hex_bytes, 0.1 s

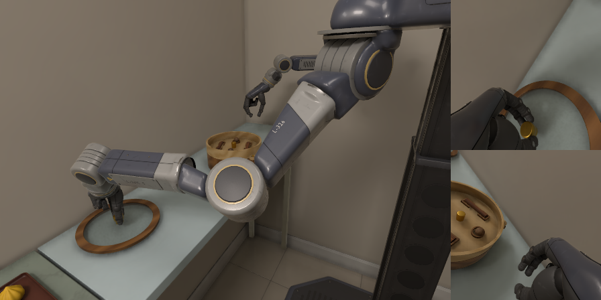R 116 294 1084, 0 100 0, -99 0 14, 19, tips 15 30 124, 24 64 125, 6 63 125, -10 40 66, -21 39 60. L -313 417 558, 0 100 0, 47 0 -88, 20, tips 15 -26 124, 23 -60 125, 6 -62 125, -10 -40 62, -21 -40 55. Base. Camera 448, -2 39 92, 100 5 0

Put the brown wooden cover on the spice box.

800800800800800800CCA80080080080080080080080080080080080080080080084B7E0764800800800F3C8007EE8017FF80F7FE80281B7FE8018017E98028037ED800800800
